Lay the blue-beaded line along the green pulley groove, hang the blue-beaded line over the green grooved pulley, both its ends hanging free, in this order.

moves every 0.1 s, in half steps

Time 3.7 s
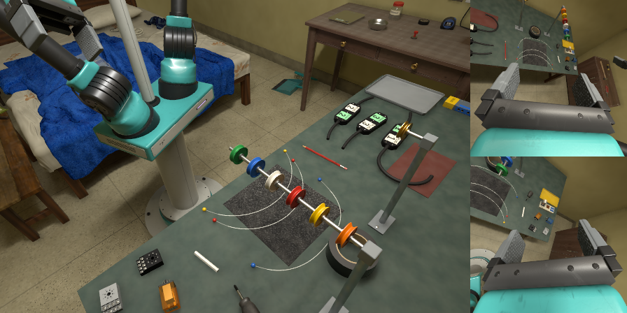C545 R429546364547561436469444423094 L491537471533546417419468450094

R500500500500500500460
R511508503502500499460
R525522508504500499460
R544538511506502498460
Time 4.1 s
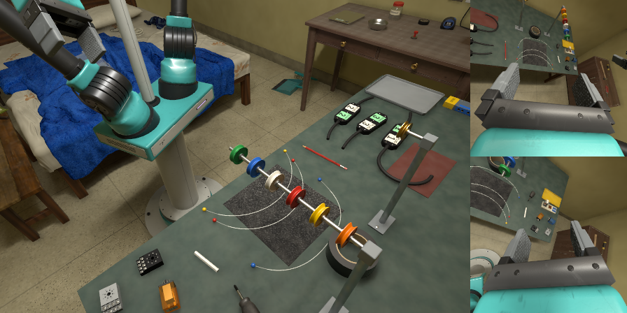C545 R433549365548562437468446422066 L491537471533546417419468450094

R562552517510504499465
R574562520512502499500
R580568520512502499500
R580568522512502497500
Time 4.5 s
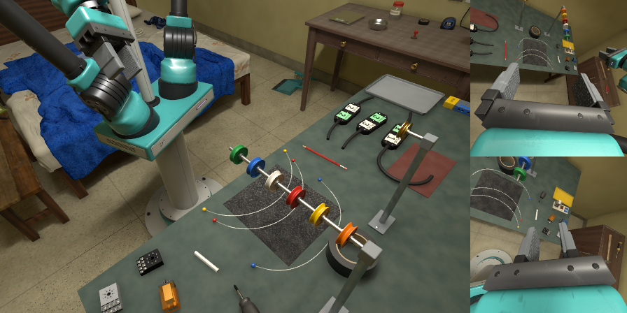C545 R449562369546566441466452419036 L491537471533546417419468450094

R582572522514504496500
R580572522514504496500
R580570522514502498500
R583568524514502498500
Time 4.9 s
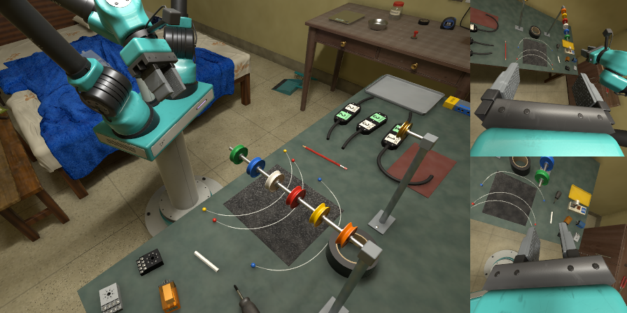C545 R467578374546571447463461416036 L491537471533546417419468450094

R583570524514502498500
R580568522512502497500
R578568521512504497500
R580570522514504498500
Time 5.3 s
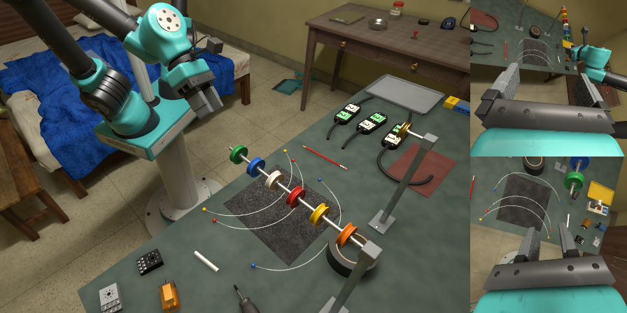C545 R484592378546575452459470414036 L491537471533546417419468450094

R580568522514502498500
R580568522514502496500
R580568522512504497500
R580568522512504499500
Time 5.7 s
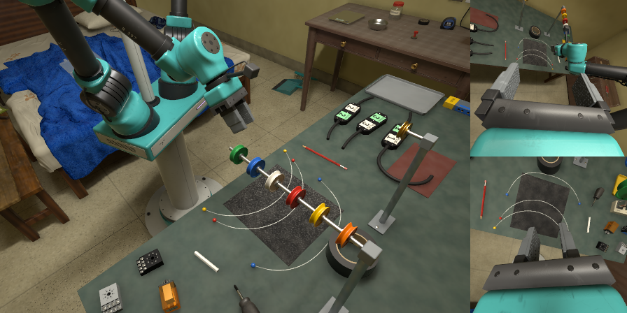C545 R502607383546579458457479412036 L491537471533546417419468450094

R578568521514502498500
R580568522514502496500
R580568522512504497500
R580566522512504497500
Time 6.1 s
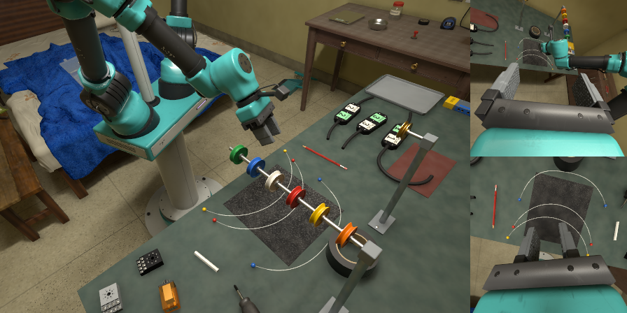C545 R520622388546581465454488412036 L491537471533546417419468450094

R580566522512504497500
R580570522512502497500
R580570522512502497500
R573568518510502497500
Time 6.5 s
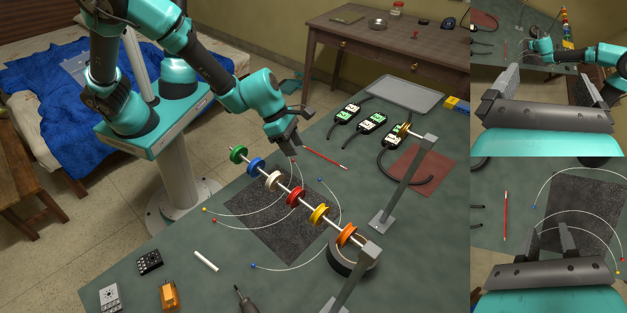C545 R537637392547583471452496412036 L491537471533546417419468450094

R565568518508502498500
R556566516506502498500
R551566513
R542556510
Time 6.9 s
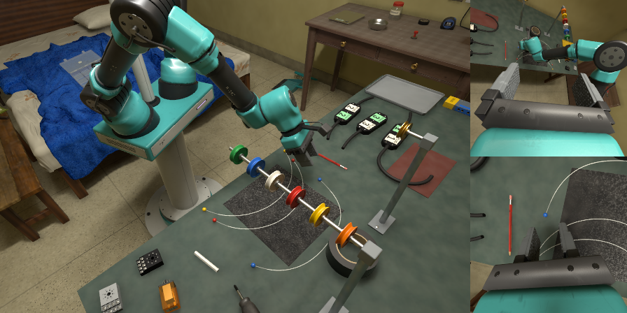C545 R549652396547584473451500413036 L491537471533546417419468450094

R529542507
R518524504
R507510502
hold
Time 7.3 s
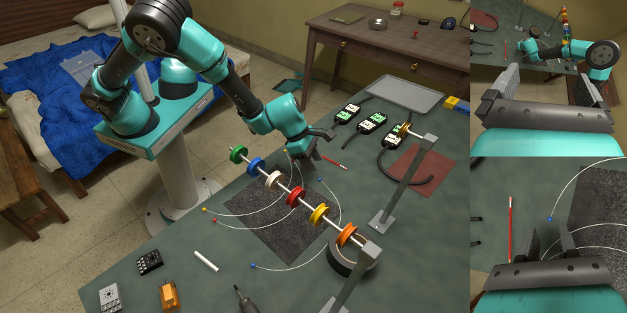C545 R553656396547584473451500413036 L491537471533546417419468450094

hold
R501502498502500499496
R509510494502506499500
R518520489500514500496
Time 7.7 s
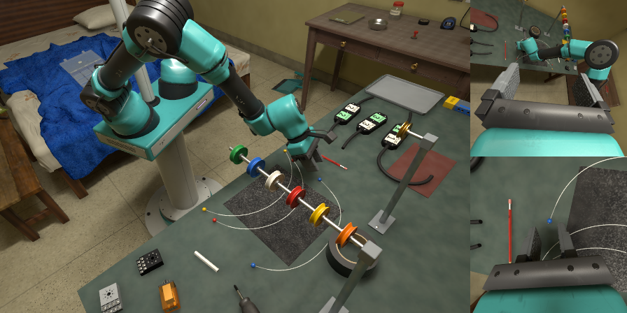C545 R554657395547584472448501414030 L491537471533546417419468450094

R525530485498518501500
R530538482500522500500
R526536483500518500500
R517530487500510500500
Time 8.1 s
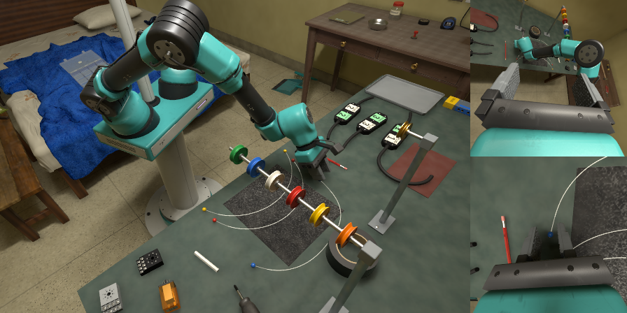C545 R559665392542584466437500422030 L491537471533546417419468450094

R510526491500506500500
R507524496
R503514497
hold
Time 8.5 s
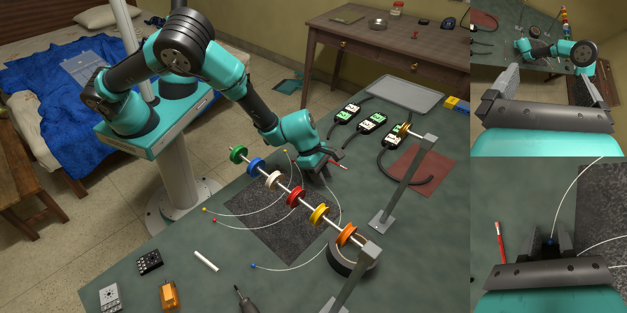C545 R561669391542584466436500423030 L491537471533546417419468450094

R500500500
R500500500500500500496
hold
R500500500500500500496
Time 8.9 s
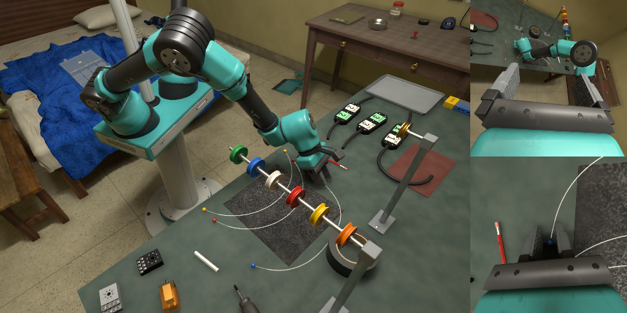C545 R561669391542584466436500423023 L491537471533546417419468450094

hold
R500500500500500500496
hold
R500500500500500500496
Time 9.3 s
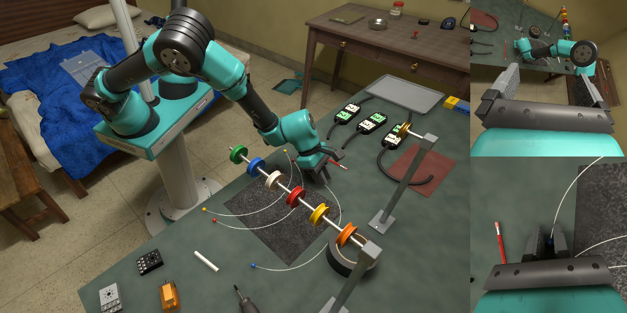C545 R561669391542584466436500423015 L491537471533546417419468450094

hold
R500500500500500500496
hold
R500500500500500500497
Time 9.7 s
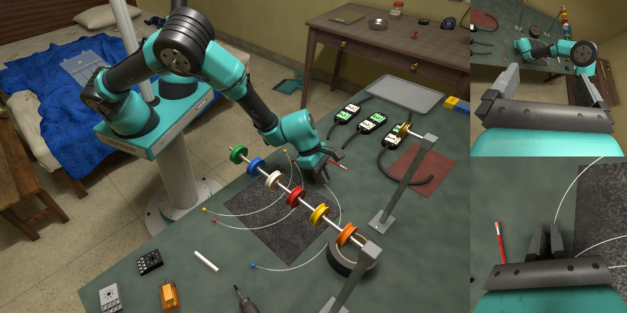C545 R561669391542584466436500423011 L491537471533546417419468450094

hold
R500500500500500500497
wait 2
R498478501
R496452499
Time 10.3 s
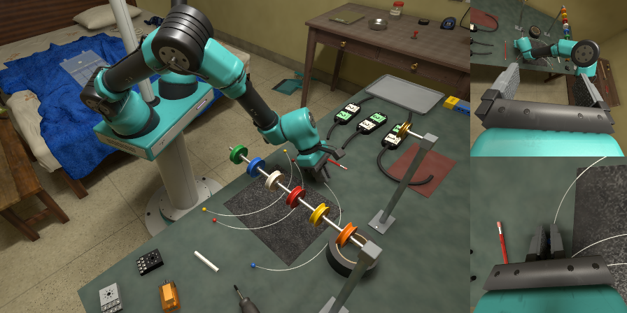C545 R560666391542584466436500423010 L491537471533546417419468450094

R487426491500502500500
R475414484
R463402477500504500500
R455402472501506502500
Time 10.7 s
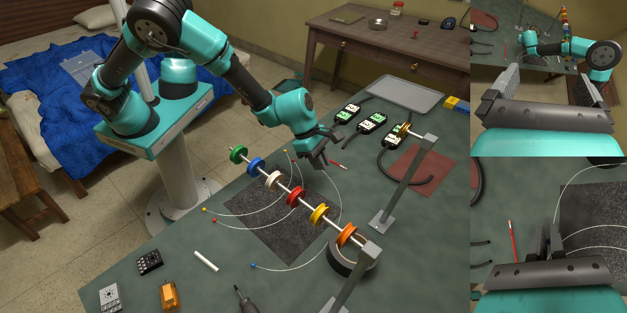C545 R554647387541584465434501425010 L491537471533546417419468450094

R453400471501506502500
R453402471501504502500
R453402471501504502500
R453400471501506502500
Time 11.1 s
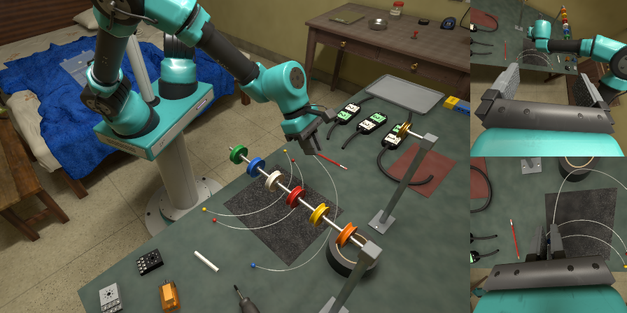C545 R544626381539585464432500427010 L491537471533546417419468450094

R453402471501506502500
R451400470501506502500
R453402471501506502500
R453400471501506502500
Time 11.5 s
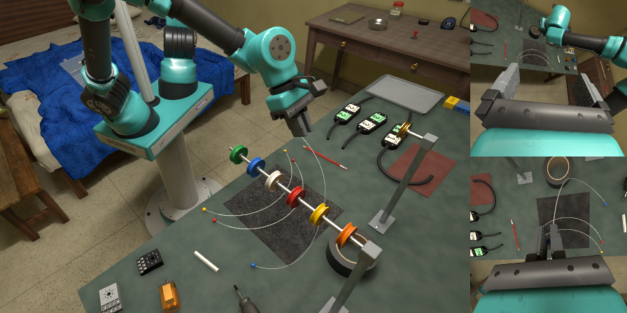C545 R533604375537586463429500430010 L491537471533546417419468450094

R453402471
R453402471501504502500
R453400469501506502500
R453404471501506502500
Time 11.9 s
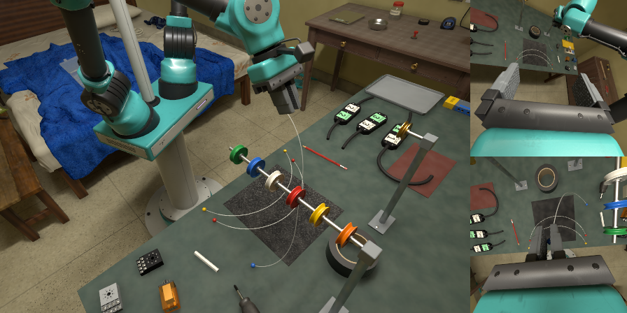C545 R522583369535586463427500432010 L491537471533546417419468450094

R452404475501506502500
R456412483
R463424491500504500500
R468438498
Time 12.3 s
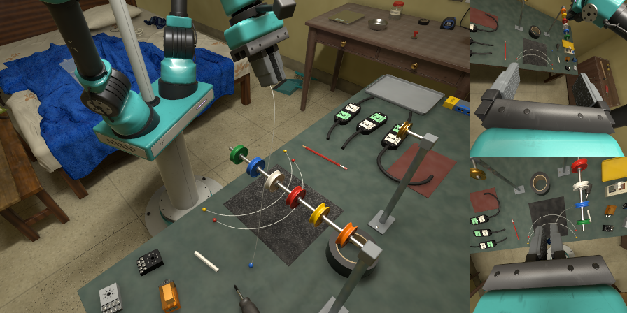C545 R513565366533586462425501434010 L491537471533546417419468450094

R471446501
R474450503
R477454506
R481464507
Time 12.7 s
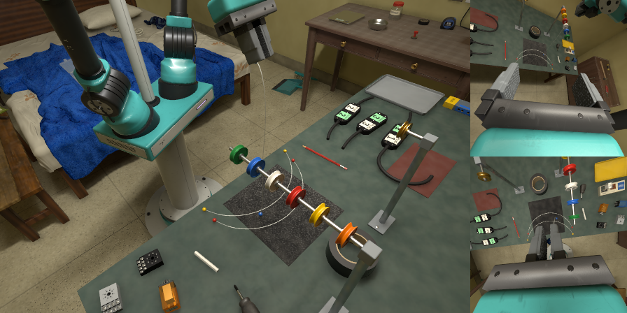C545 R508555367533587462425500434010 L491537471533546417419468450094

R489480505
R496494501
hold
hold
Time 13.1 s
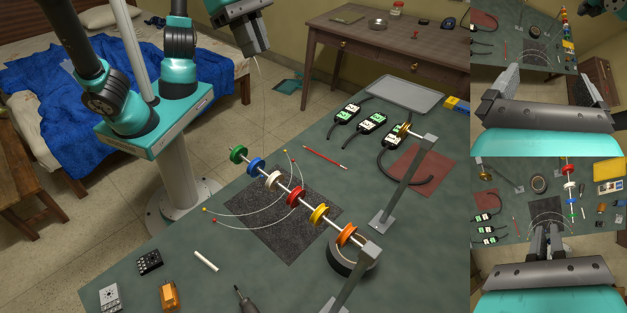C545 R507553367533587462425500434010 L491537471533546417419468450094

hold
hold
hold
hold
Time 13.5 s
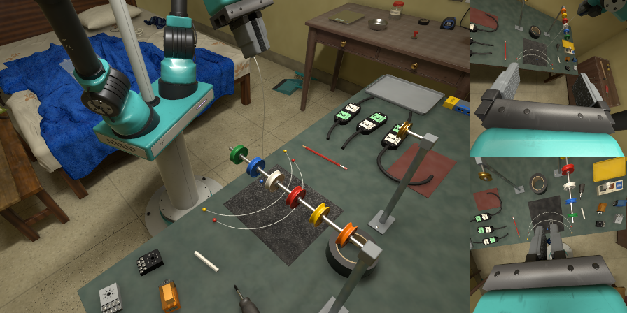C545 R507553367533587462425500434010 L491537471533546417419468450094

hold
hold
hold
hold
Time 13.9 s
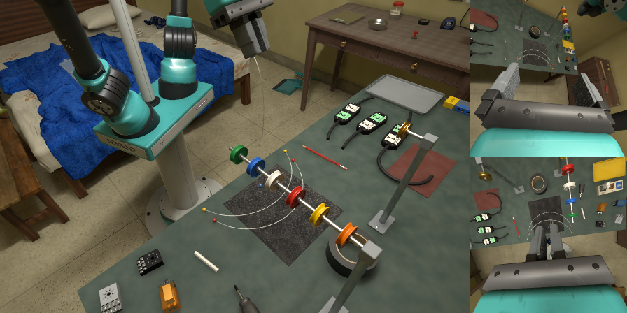C545 R507553367533587462425500434010 L491537471533546417419468450094

hold
hold
hold
hold
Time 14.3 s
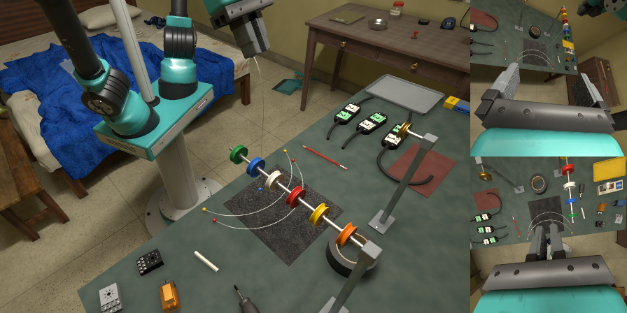C545 R507553367533587462425500434010 L491537471533546417419468450094

hold
hold
hold
hold
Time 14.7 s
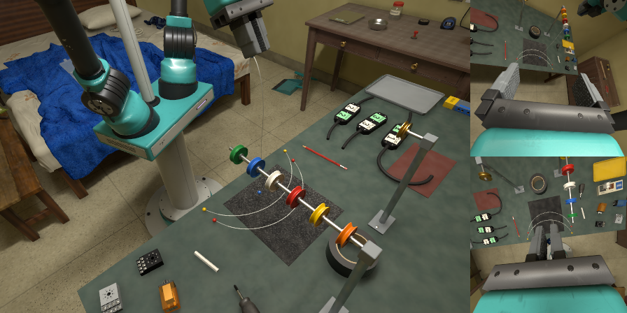C545 R507553367533587462425500434010 L491537471533546417419468450094

hold
hold
hold
hold
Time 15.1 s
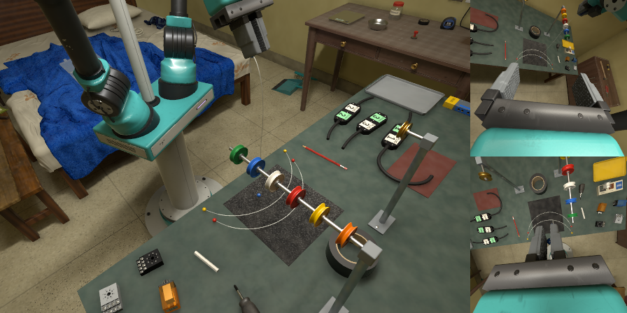C545 R507553367533587462425500434010 L491537471533546417419468450094

hold
hold
hold
hold
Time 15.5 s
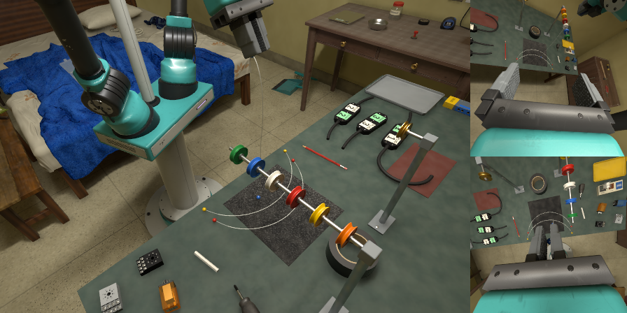C545 R507553367533587462425500434010 L491537471533546417419468450094

hold
hold
hold
hold
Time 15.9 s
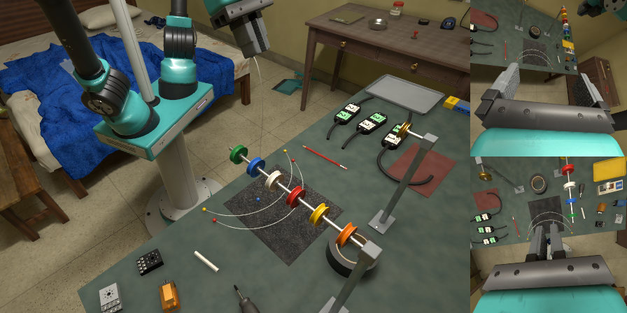C545 R507553367533587462425500434010 L491537471533546417419468450094

hold
hold
hold
hold
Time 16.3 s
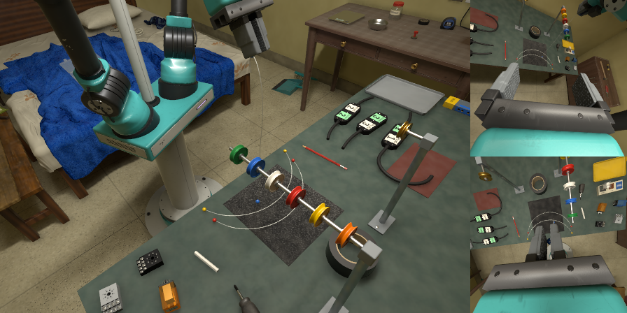C545 R507553367533587462425500434010 L491537471533546417419468450094

hold
hold
hold
hold
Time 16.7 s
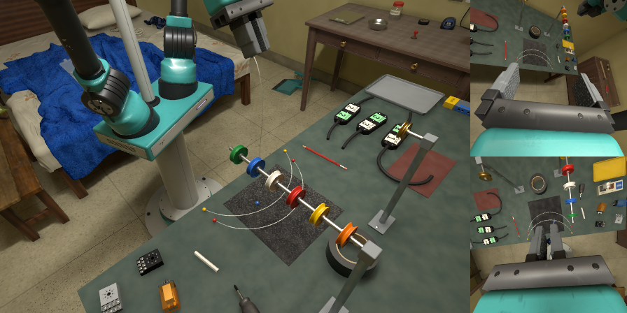C545 R507553367533587462425500434010 L491537471533546417419468450094

hold
hold
hold
hold
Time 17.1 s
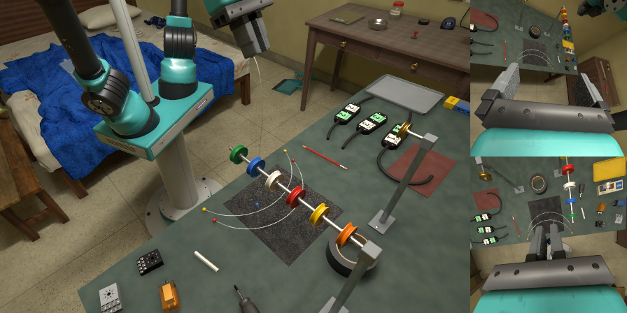C545 R507553367533587462425500434010 L491537471533546417419468450094

hold
hold
hold
R484500488
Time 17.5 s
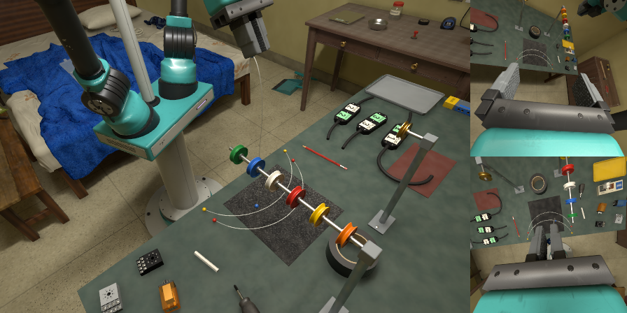C545 R507553367533587462425500434010 L491537471533546417419468450094

R468500471
R454500460
R449500457
R444500453498502501500
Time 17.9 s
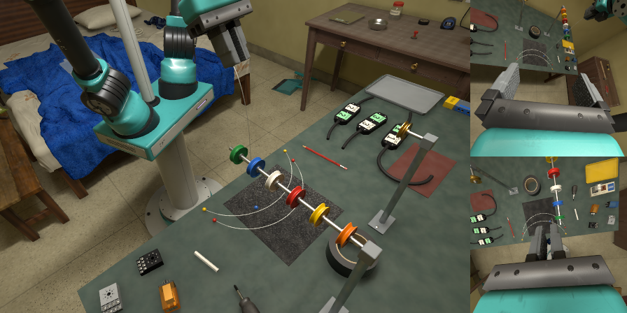C545 R497553358533586462425500434010 L491537471533546417419468450094

R442500453
R443504455498502499500
R441508456
R438520454498504499500
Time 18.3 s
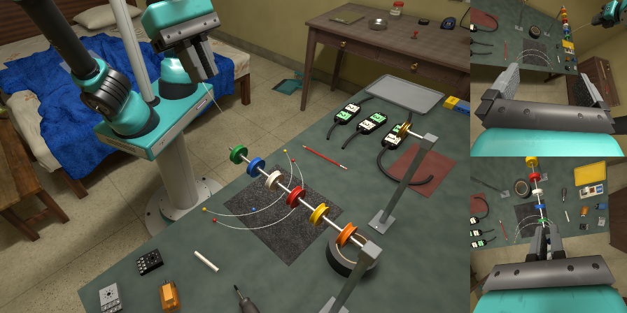C545 R484555348533586461424500436010 L491537471533546417419468450094

R434528453497506497500
R434538455495504497500
R433546458495504497500
R438554461495506497500
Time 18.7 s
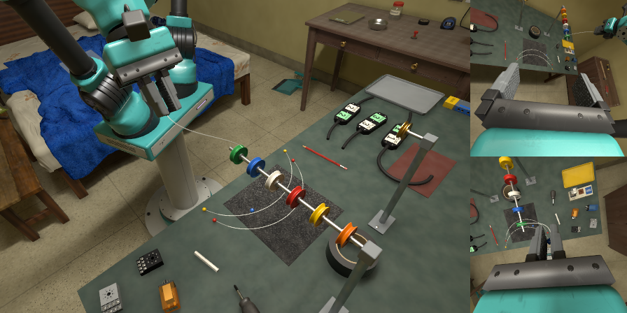C545 R470564339534584457421500438010 L491537471533546417419468450094

R443560463495506495500
R450572466493508496500
R459582471493508496500
R469588477493508496500
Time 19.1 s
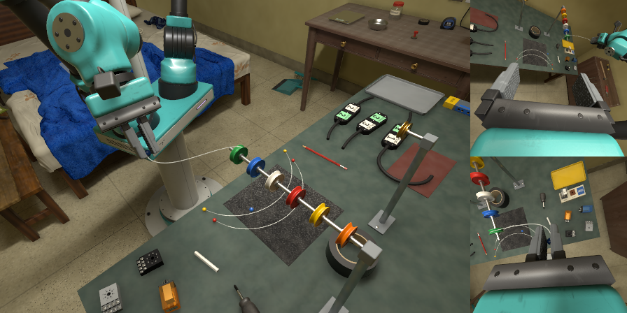C545 R460580332534580451418500443010 L491537471533546417419468450094

R475586482492510494500
R485578490493508496500
R495568497495506495500
R502562501495506495500
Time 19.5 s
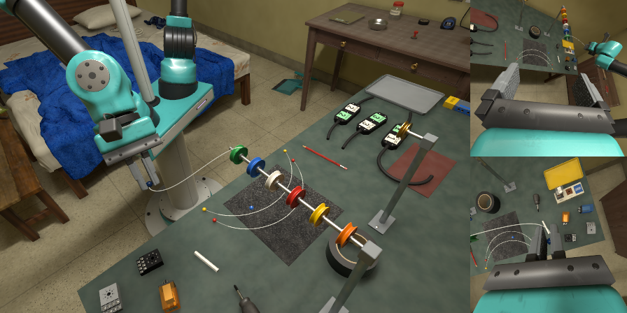C545 R457596330534576445415500448010 L491537471533546417419468450094

R505562503495506497500
R510562506495506497500
R515564509495506497500
R519566509493506496500
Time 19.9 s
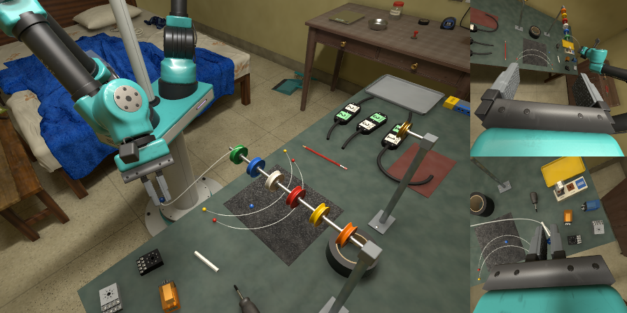C545 R460610331532573440412500452010 L491537471533546417419468450094

R526576512493508496500
R536586519493508496500
R544578526492508494500
R551570530492508494500
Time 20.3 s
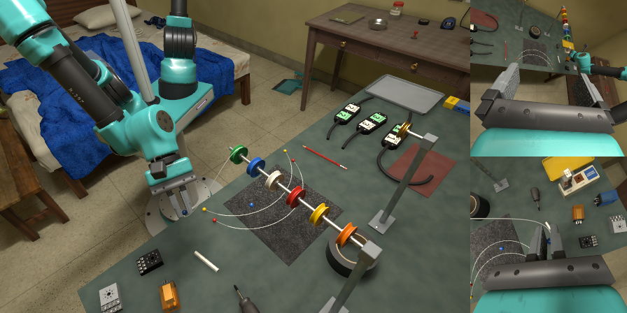C545 R468626335531568433409500458010 L491537471533546417419468450094

R557560537493508496500
R560554538493506498500
R555542537493506498500
R550532532496504499500
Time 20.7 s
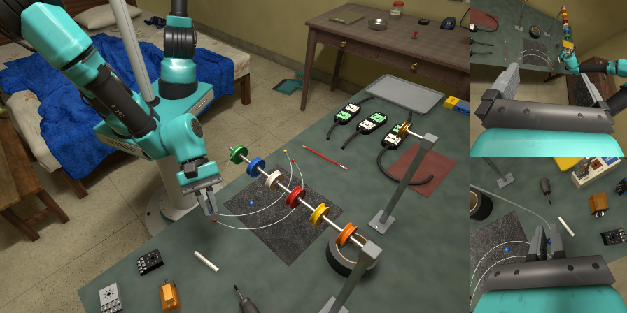C545 R480637343529564429407500462010 L491537471533546417419468450094

R546526531496504499500
R543522530
R536516528498502499500
R528510520
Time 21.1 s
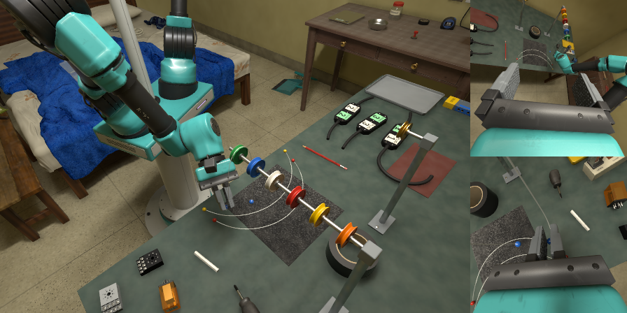C545 R489641349528562427407500464010 L491537471533546417419468450094

R515506510
hold
hold
hold
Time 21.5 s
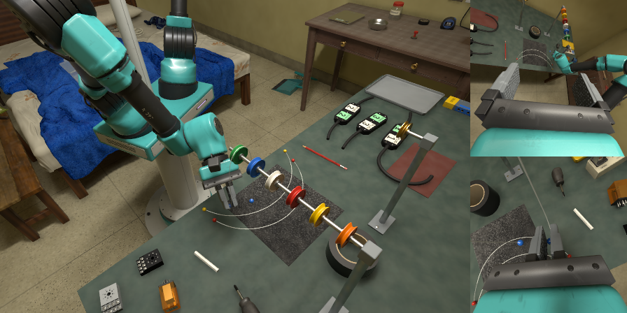C545 R490642350528562427407500464010 L491537471533546417419468450094

hold
R500498500500500500530
hold
R500500500
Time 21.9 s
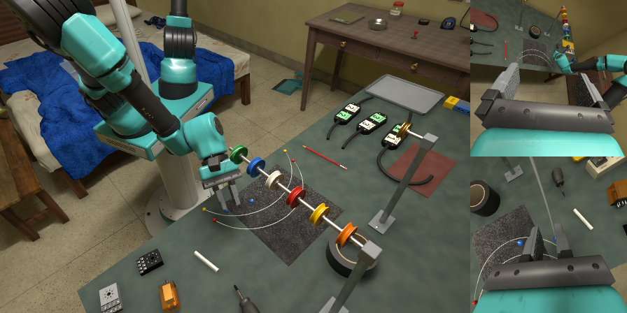C545 R490641350528562427407500464028 L491537471533546417419468450094

hold
hold
hold
hold
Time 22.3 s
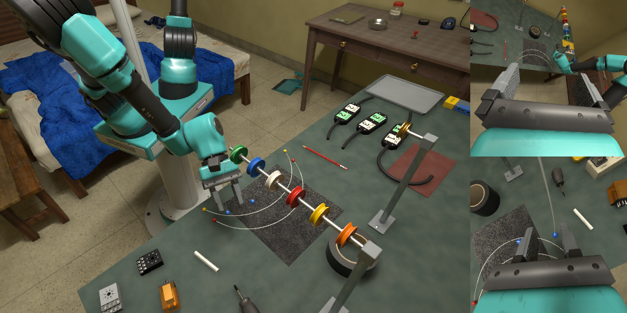C545 R490642350528562427407500464040 L491537471533546417419468450094

R496500509502502501500
R488500524505502503500
R472500528509502504500
R454500520516504504500
